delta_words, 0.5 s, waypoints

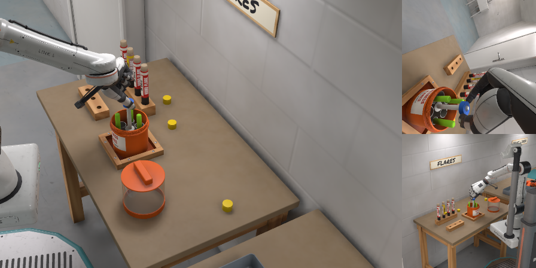R -196 986 1315, 47 84 26, -49 1 87, 18, tips 21 38 176, 21 91 178, 9 62 101, -14 58 89, -31 57 81. Camera 1192, 3 65 76, 100 -5 0

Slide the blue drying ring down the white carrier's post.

R down 13 tipaway 0 open 2t500498500i500501500m500500501r500500500l501500501
